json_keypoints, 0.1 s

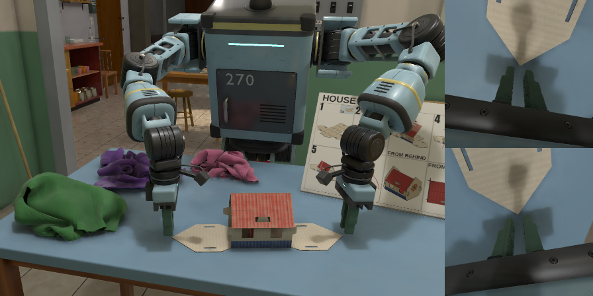R 610 -122 28, -1 2 -100, 97 26 0, 16. L 500 285 29, 0 -3 -100, -96 -27 0, 16. Base. Camera 1328 152 490, -92 -19 -33, -21 98 2
{"right": {"points": [610.7, -125.3, 148.4, 592.5, -126.9, 28.4, 627.1, -117.6, 28.4]}, "left": {"points": [499.1, 288.3, 148.8, 482.2, 280.2, 28.9, 517.0, 289.8, 28.8]}, "base": [0.0, 0.0, 0.000]}

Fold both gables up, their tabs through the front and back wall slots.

{"right": {"points": [610.1, -124.2, 135.3, 592.8, -128.7, 15.3, 627.4, -119.3, 15.3]}, "left": {"points": [498.6, 285.3, 136.1, 481.1, 280.0, 16.2, 515.9, 289.6, 16.1]}}
